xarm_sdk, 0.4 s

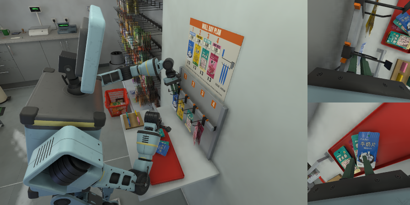R 428 34 896, 20 19 -96, -41 -88 -25, 25. L 640 269 1040, 19 -27 -94, -98 -6 -18, 11. Base. Camera 207 -622 1674, 24 77 -59, 96 -29 0
right.set_servo_cartesian([427.9, 33.8, 895.7, -165.3, -5.6, -26.4])
right.set_gripper_position(191)
left.set_servo_cartesian([640.0, 269.4, 1039.6, -168.9, -16.2, -89.8])
left.set_gripper_position(87)
base.move(0.0, 0.0, 0.0)

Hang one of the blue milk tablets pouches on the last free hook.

right.set_servo_cartesian([425.6, -4.9, 863.3, -179.6, -0.1, -39.4])
left.set_servo_cartesian([634.7, 270.2, 1043.1, -169.0, -16.2, -89.7])
left.set_gripper_position(134)
base.move(0.1, 0.0, 0.0)
